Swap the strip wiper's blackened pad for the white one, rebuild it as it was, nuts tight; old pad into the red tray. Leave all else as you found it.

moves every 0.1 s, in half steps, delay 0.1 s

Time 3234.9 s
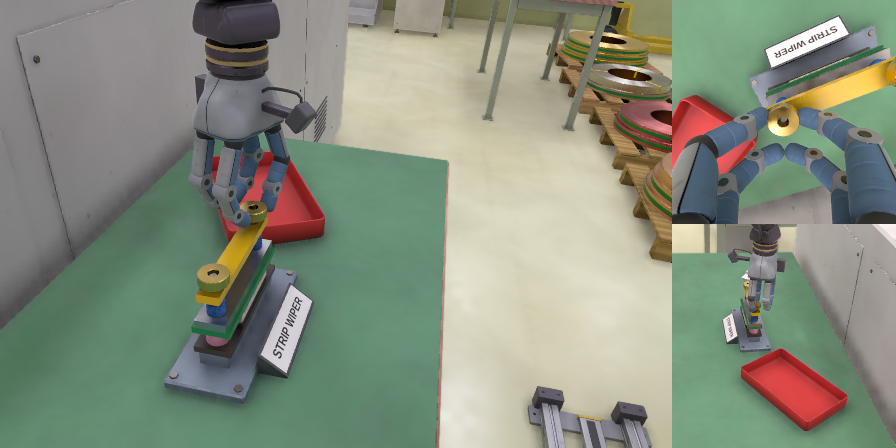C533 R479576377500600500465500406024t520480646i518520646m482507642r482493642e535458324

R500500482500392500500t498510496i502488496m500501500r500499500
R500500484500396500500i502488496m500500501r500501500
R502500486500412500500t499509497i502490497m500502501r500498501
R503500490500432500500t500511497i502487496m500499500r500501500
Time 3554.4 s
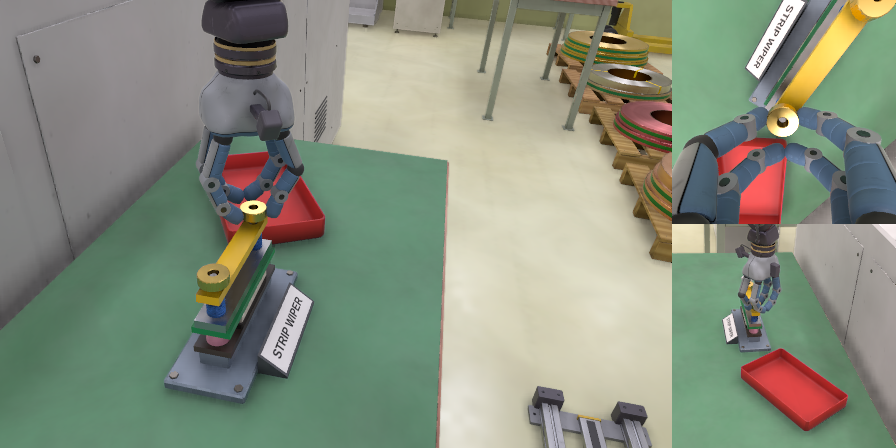C533 R481576379500600500415500448023t520480646i518519646m482508642r482493642e536458325

R490500485500384500500t499508498i501489497m500502501r500498501
R490500485500384502500t499508497i501489496
R496500482500384500500i502489496
R502500482502384500500t499507498i502491497m500502501r500498501
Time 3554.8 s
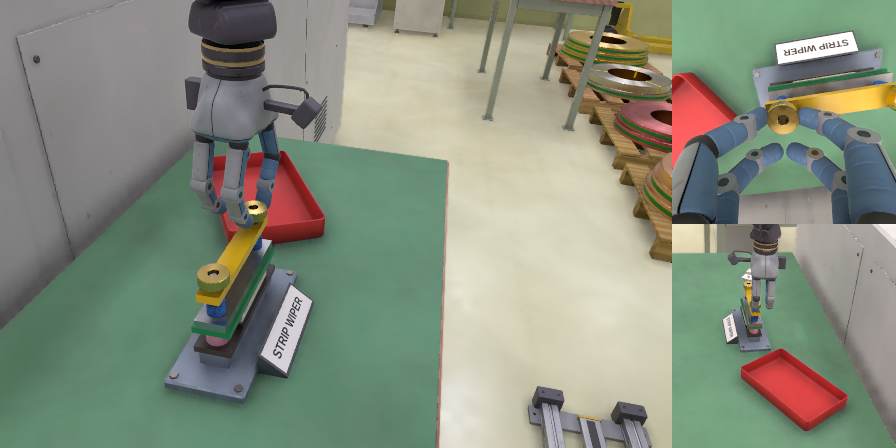C533 R479576376500600500489500401025t519479647i518520646m482510643r482491643e535458324

R500500484502396502500t499510497i502489497m500499500r500501500
R503500488500416500500t499508497i502491497m500501500r500499500
R503500492500444500500t499509497i502489496m500499499r500501499
R502500496500474500500t499508497i502491497m500502500r500498500
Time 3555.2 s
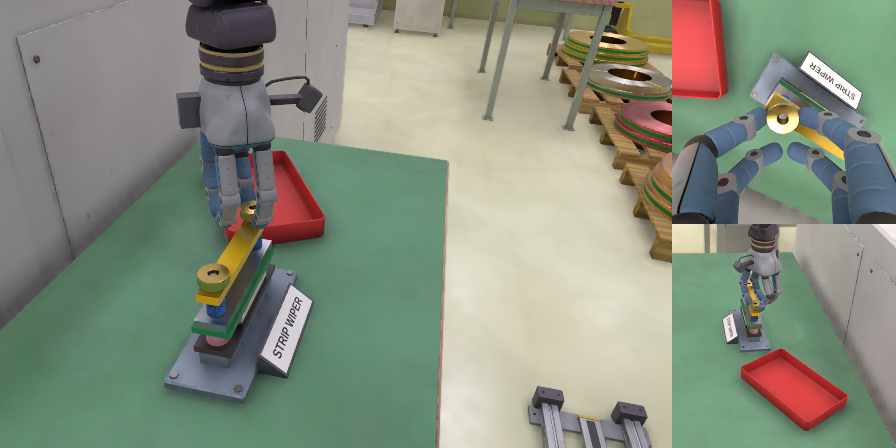C533 R479576373500600500553500415025t519479646i518520647m482510644r482491643e536457322

Rt499507498i502492498
Rt499509497i502490497m500499500r500501500
Rt500510497i502487496m500497499r500503499
R500500500500502500500t500505498i501493498m500498499r500502499
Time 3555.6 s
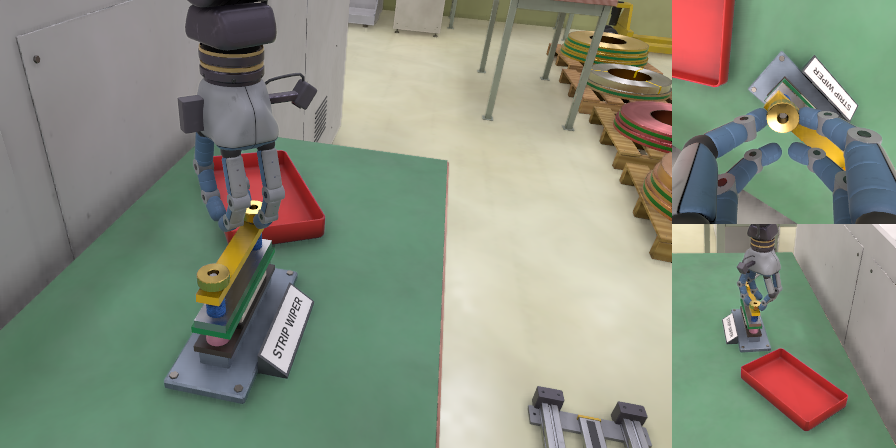C533 R479576373500600500558500418024t518479646i518520646m482511643r482490643e536457322

R500500502500508500500t501500500i500499500m500501500r500499500
R498500502500520500500t500499500i500501500m500503501r500497501
R498500504500534500500t500499500i500501500
R497500508500558500500i500501500m500503501r500497501
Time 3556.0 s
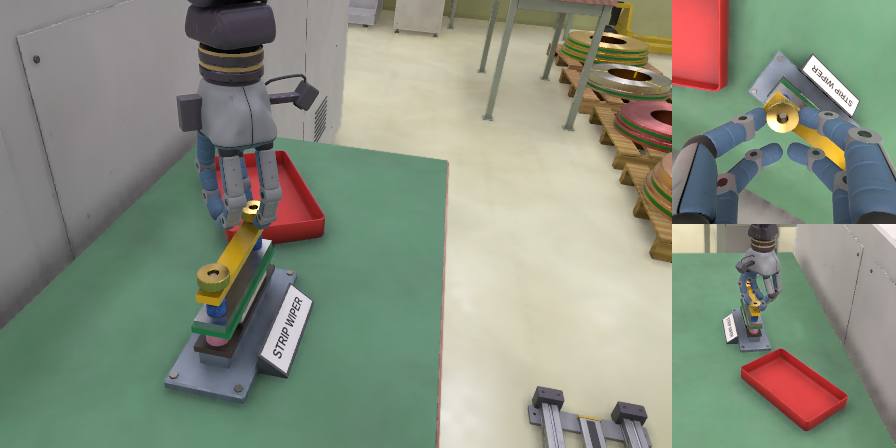C533 R479576374500600500546500411028t519477647i518521647m482511643r482490643e536457322

R498500514498588500500t500499500i500501500m500503500r500497500
R498500516498608500500t500496500i500505500m500506501r500494501
R502500518498616500500t500493500i500507500m500512502r500487502
R504500516500616500500t500495500i500506500m500512502r500487502
